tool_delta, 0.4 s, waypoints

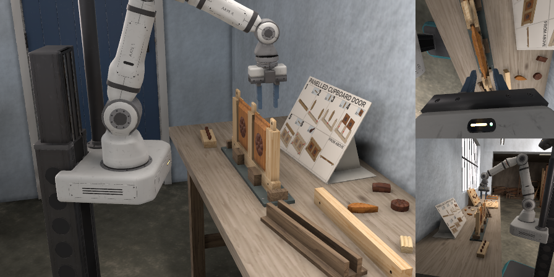R 176 455 1608, 3 100 0, 99 -3 10, 38. Base. Camera 739, -1 33 94, 100 2 0

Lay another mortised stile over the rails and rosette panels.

R467522484495500552524 B500500500
